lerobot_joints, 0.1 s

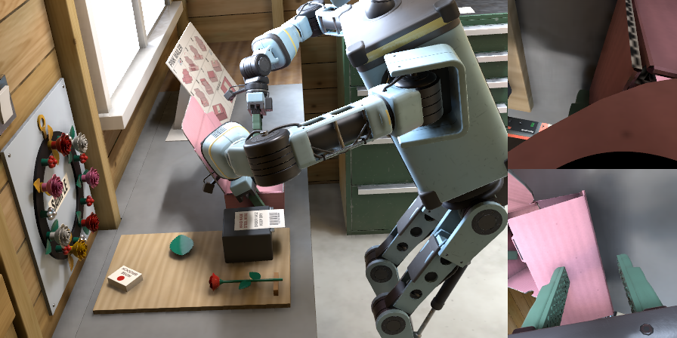R joints 101 61 -93 117 99 -51 50, 427 -167 81, 1 57 -82, -1 -82 -57, 50. L joints 107 29 -105 94 106 -84 62, 405 129 25, -45 0 -89, 0 -100 0, 9. Torso joints 425. Base. Camera 297 1536 920, 8 -87 -48, -100 -4 -8
{"right_j1.pos": 101.3, "right_j2.pos": 60.5, "right_j3.pos": -93.4, "right_j4.pos": 117.5, "right_j5.pos": 99.0, "right_j6.pos": -51.1, "right_j7.pos": 49.6, "right_grip.pos": 46, "left_j1.pos": 106.6, "left_j2.pos": 28.8, "left_j3.pos": -104.5, "left_j4.pos": 94.0, "left_j5.pos": 106.0, "left_j6.pos": -83.9, "left_j7.pos": 62.1, "left_grip.pos": 8, "t1.pos": 425.1, "forward.pos": 0.0, "left.pos": 0.0, "turn_left.pos": 0.0}

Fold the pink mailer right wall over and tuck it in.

{"right_j1.pos": 101.8, "right_j2.pos": 56.3, "right_j3.pos": -93.4, "right_j4.pos": 118.0, "right_j5.pos": 95.4, "right_j6.pos": -50.9, "right_j7.pos": 55.8, "right_grip.pos": 46, "left_j1.pos": 106.1, "left_j2.pos": 28.4, "left_j3.pos": -104.4, "left_j4.pos": 93.1, "left_j5.pos": 106.7, "left_j6.pos": -84.2, "left_j7.pos": 61.1, "left_grip.pos": 0, "t1.pos": 424.8, "forward.pos": 0.0, "left.pos": 0.1, "turn_left.pos": 0.0}
